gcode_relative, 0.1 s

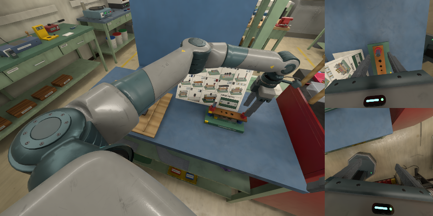R 439 -284 233, 0 0 -100, 0 -100 0, 128. L 732 8 141, 0 0 -100, -92 -38 0, 66. Base. Head 42 48. Camera 115 50 638, 49 45 -75, 67 -74 0

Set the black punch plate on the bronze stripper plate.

T2 G91 G1 X-8.9 Y13.4 Z8.8
